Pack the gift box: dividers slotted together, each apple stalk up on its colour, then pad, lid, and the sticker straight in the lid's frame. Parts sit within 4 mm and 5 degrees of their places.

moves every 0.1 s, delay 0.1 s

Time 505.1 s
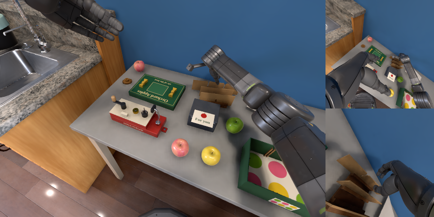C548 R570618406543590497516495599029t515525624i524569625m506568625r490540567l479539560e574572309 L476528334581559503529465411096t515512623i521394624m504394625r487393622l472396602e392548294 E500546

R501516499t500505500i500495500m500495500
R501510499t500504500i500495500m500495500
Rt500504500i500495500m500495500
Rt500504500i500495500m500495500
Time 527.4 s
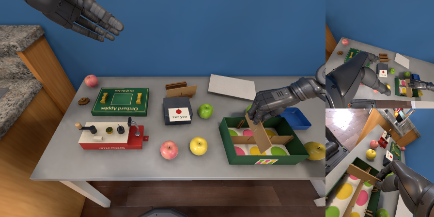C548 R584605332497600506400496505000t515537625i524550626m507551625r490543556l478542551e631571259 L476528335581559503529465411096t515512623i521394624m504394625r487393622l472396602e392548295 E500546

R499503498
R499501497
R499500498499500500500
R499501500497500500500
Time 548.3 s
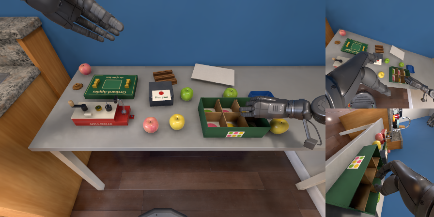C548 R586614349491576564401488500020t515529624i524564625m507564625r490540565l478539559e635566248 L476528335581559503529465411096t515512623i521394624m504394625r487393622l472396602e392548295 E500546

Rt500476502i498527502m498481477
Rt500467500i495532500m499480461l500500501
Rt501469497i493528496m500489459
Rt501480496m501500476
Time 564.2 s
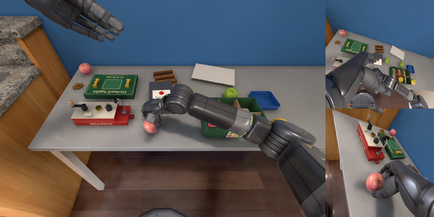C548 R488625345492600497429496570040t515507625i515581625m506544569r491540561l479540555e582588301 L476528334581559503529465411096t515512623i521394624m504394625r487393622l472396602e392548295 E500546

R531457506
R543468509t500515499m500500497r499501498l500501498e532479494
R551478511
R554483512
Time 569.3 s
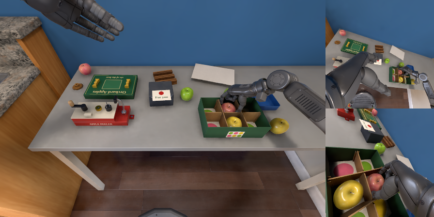C548 R575624367491600498430496571043t516506624i515582626m506545563r490543556l478542550e619577278 L476528334581559503529465411096t515512623i521394624m504394625r487393622l472396602e392548295 E500546

R500462499t499503500m500498507r500497504l500499503
R499466499m500498508r500498506l501498506
R499473499m500500506l501499503
R499484499m500501504r500500503
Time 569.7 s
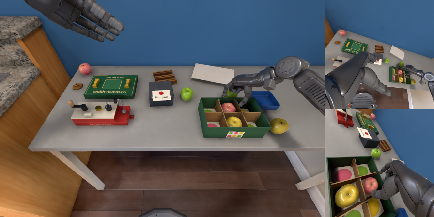C548 R576611367492600498430496571041t515508624i515585626m506543569r490540560l478540554e620573279 L476528334581559503529465411096t515512623i521394624m504394625r487393622l472396602e392548295 E500546

Rm500501503r500500502l500500502
Rr500500502l500500503
Rr500500502l500500502
Rr500500502l500500502
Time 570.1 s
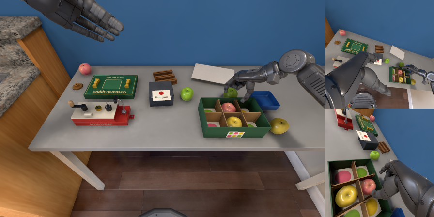C548 R576607367492600498430496571041t515508624i515585626m506544574r490540564l479540557e620572279 L476528335581559503529465411096t515512623i521394624m504394625r487393622l472396602e392548295 E500546

hold
R500499499t500497500i500504500
R505498497500504500500t500491500i500509500
R510497494500509500500
R518497491499516500500
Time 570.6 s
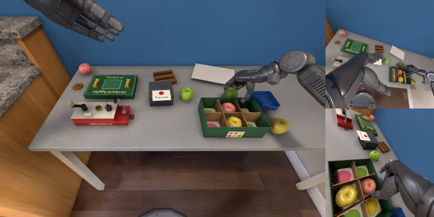C548 R576607366491600498431496572046t515506624i515589626m506544574r490540566l478540559e621571279 L476528334581559503529465411096t515512623i521394624m504394625r487393622l472396602e392548295 E500546

R523496488499522500500
R529496486499526500500
R530496485500528500500
R531496485499529500500
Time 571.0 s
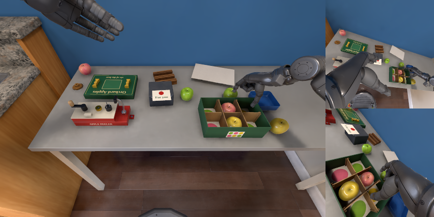C548 R585606362491600499454497589054t515500624i515593626m506544574r490540566l478540559e627569269 L476528334581559503529465411096t515512623i521394624m504394625r487393622l472396602e392548295 E500546

R531495485499529500500
R531495485499529500500
R531495484499529500500
R531496484499529500500
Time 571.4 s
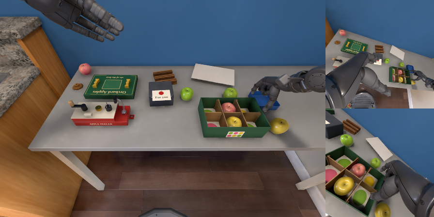C548 R598605357491600502492498600054t515500624i515594626m506544574r490540566l478540559e633564259 L476528335581559503529465411096t515512623i521394624m504394625r487393622l472396602e392548295 E500546

R531496484499530500500
R531495485499530500500
R531495485499529500500
R530497485499529500500
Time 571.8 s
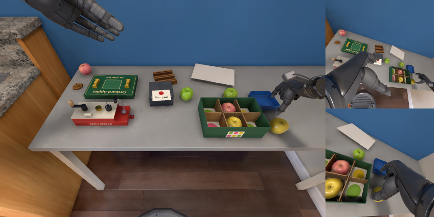C548 R611604351492600504533499594054t515500624i515594626m506544574r490540566l478540559e635560252 L476528335581559503529465411096t515512623i521394624m504394625r487393622l472396602e392548295 E500546

R529501486499528500500
R522517489499522500500
R516533492499515500500
R508538495499508499500e499504502
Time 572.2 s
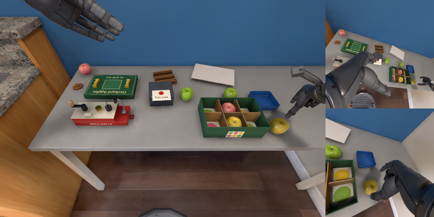C548 R623606346493600506565500576054t515500624i515594626m506544574r490540566l478540559e636559249 L476528335581559503529465411096t515512623i521394624m504394625r487393622l472396602e392548295 E500546

R502530498500503499500
R499516500
hold
hold
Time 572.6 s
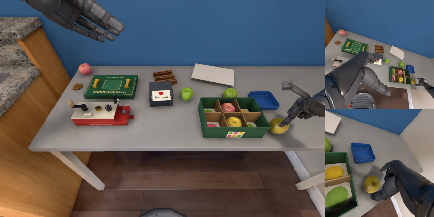C548 R625618345494600506570500571054t515500624i515594626m506544574r490540566l478540559e636561249 L476528335581559503529465411096t515512623i521394624m504394625r487393622l472396602e392548295 E500546

hold
R498508499t500505500i500496500
R498517499
R499522499t500505500i500496500
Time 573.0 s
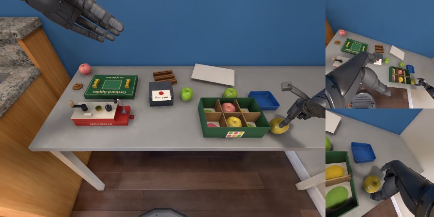C548 R625620345494600506570500571053t515500624i515593626m506544574r490540566l478540559e636561250 L476528335581559503529465411096t515512623i521394624m504394625r487393622l472396602e392548295 E500546

R499518500t500505500i500496500
R499511500t500505500i500496500
R499504499t500504500i500496500
Rt500504500i500496500
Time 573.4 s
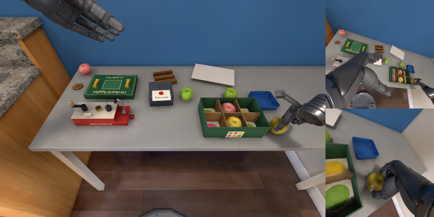C548 R625628345494600505570500571043t515507624i515587626m506544574r490540566l478540559e635563251 L476528335581559503529465411096t515512623i521394624m504394625r487393622l472396602e392548295 E500546

Rt499500500i500499500
Rt500505500i500495500m500500499
Rt501511500i501489500m500500497r500500497l501500498
Rt501515499i501485499
Rm500500497l501500497
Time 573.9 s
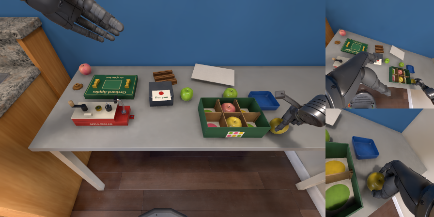C548 R625628345494600506570500571040t515510625i515585626m506544572r490540564l479540558e635563250 L476528335581559503529465411096t515512623i521394624m504394625r487393622l472396602e392548295 E500546

Rt501514499i501485499m500500497r500500497
R499492499i501485499m500500497l500500498
R499481500t500514499m500500497r500500497l500500498
R496467502m500500497r500500497l500500498
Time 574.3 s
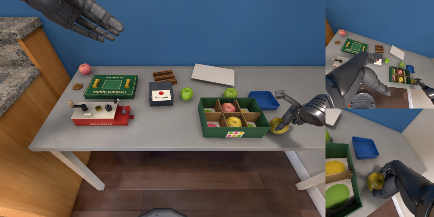C548 R625626345494600505570500571039t515510625i515584626m506544568r490540561l479540556e635563250 L476528335581559503529465411096t515512623i521394624m504394625r487393622l472396602e392548295 E500546

R491456505
R484452511m500500497r500501497l500501498
R475456518
R468463523
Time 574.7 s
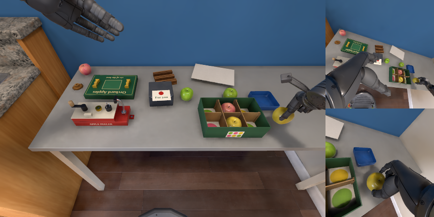C548 R621610348494600506570500571039t515510625i515584626m506544565r491541558l479540553e635561252 L476528335581559503529465411096t515512623i521394624m504394625r487393622l472396602e392548295 E500546

R465468525m500501498r499501499l500501498
R463470526e482505542
R462472527
R465485525r500501499
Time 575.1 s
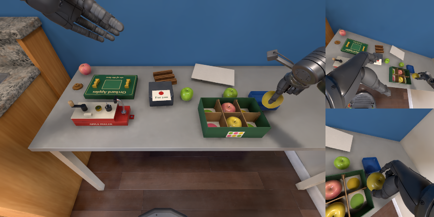C548 R607598358494600505570500571039t515510625i515584626m506545563r490542557l478541551e630565266 L476528335581559503529465411096t515512623i521394624m504394625r487393622l472396602e392548295 E500546

R470507520
R479523513
R490527505
R498521500
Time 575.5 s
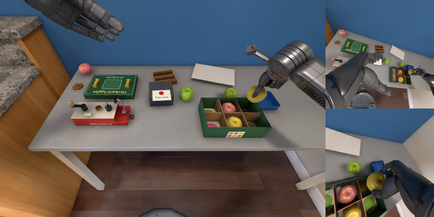C548 R597601366495600505570500571039t515510625i515584626m506545563r490542556l478541551e622568278 L476528334581559503529465411096t515512623i521394624m504394625r487393622l472396602e392548294 E500546

hold
R500501499
hold
hold
R499511500
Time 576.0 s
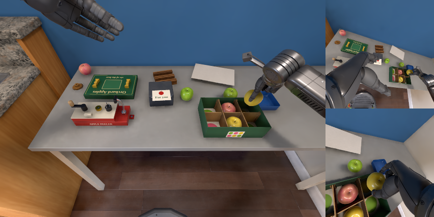C548 R596606366494600506570500571039t515510625i515584626m506545563r490542556l478541551e622570278 L476528334581559503529465411096t515512623i521394624m504394625r487393622l472396602e392548295 E500546

R500524500
R500534499
R499534499e499510496
R499529499e498508498
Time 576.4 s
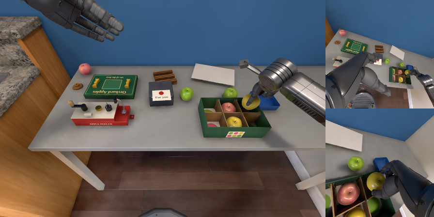C548 R597614366494600505570500571039t515510625i515584626m506545563r490542556l478541551e621573277 L476528335581559503529465411096t515512623i521394624m504394625r487393622l472396602e392548295 E500546

R499522499500501500500e498506499
R499515499
R499511499t502515499r500501500
hold
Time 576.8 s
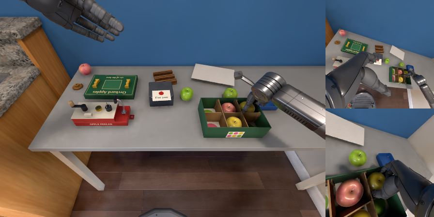C548 R596625366494600505571500571039t515510625i515584626m506545563r490542556l478541551e621576276 L476528335581559503529465411096t515512623i521394624m504394625r487393622l472396602e392548295 E500546

R500500499
R500498499
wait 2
Rt500507500i500493500
Rt499500500i500499500
R499497499t500499500i500501500
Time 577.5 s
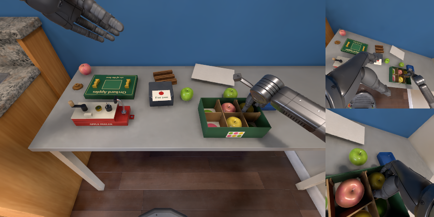C548 R596626366494600505571500571040t516510625i515584626m506545563r490543556l478541551e620577276 L476528335581559503529465411096t515512623i521394624m504394625r487393622l472396602e392548295 E500546

R499495499
R500486499
R500477499
R500467499m500499504r500498503l500500502
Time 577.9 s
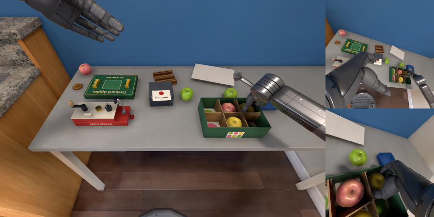C548 R596625366495600505571500571041t516509625i515585626m506545563r490543556l478541551e621576276 L476528335581559503529465411096t515512623i521394624m504394625r487393622l472396602e392548295 E500546

R499463499m500499506r500497504l500499503
R499465499t499500500m500500506r500498506l501498506
R499474499t499499500m500500506
R499484499m500500505r500500503l500500503
